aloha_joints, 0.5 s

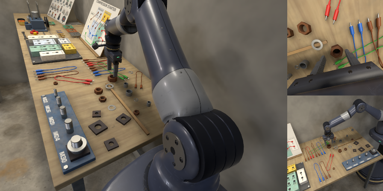R joints 17 66 45 0 69 -100, 659 -187 63, 0 0 -100, 99 -12 1, 65. Torso joints 550. Base. Camera 14 225 483, 55 -59 -59, -65 -75 15
[0.302, 1.148, 0.777, -0.003, 1.210, -1.751, 0.59, 0.550, 0.000, 0.000, 0.000]

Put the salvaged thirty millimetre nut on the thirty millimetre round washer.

[0.308, 1.184, 0.745, -0.005, 1.199, -1.808, 0.59, 0.550, 0.000, 0.000, 0.000]
